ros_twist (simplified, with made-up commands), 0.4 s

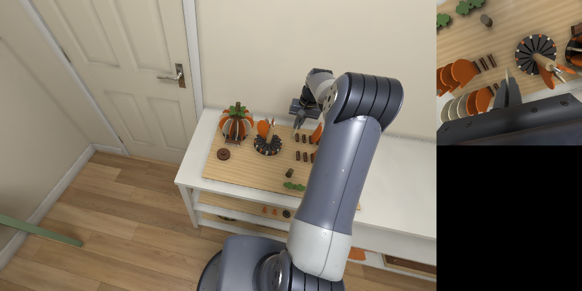R 639 -39 1007, 1 -1 -100, 10 100 -1, 3. Base. Camera 15 170 1588, 60 14 -79, 22 -97 0

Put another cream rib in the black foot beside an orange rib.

twist: {linear: {x: -0.145, y: 0.217, z: 0.018}, angular: {x: 0.00, y: -0.01, z: -0.25}}
gripper: {position: 0.000}
cmd_vel: {linear: {x: 0.000, y: 0.000}, angular: {z: 0.000}}
